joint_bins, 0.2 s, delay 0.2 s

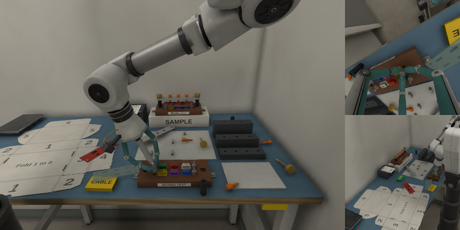R joints 68 67 -115 136 -145 81 -131, 250 -314 47, 19 -27 -94, 83 56 0, 10, tips 0 -11 199, 10 6 199, -10 5 199. Torso joints 529. Base. Camera -218 -435 435, 91 11 -41, 10 -99 -4

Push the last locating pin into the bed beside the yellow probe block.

129 132 128 125 134 119 120 0 128 128 128 128 128 128 128 128 128 128 128 128 128
